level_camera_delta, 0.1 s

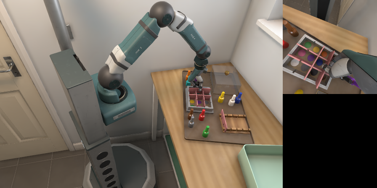R 335 839 878, 57 80 -20, -75 60 27, 0, tips 37 51 118, 21 47 120, 5 41 64. Base. Camera 908, -2 71 70, 100 2 0

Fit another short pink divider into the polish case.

R501506499500500500500t492502500i500500500m500500500 B500500500
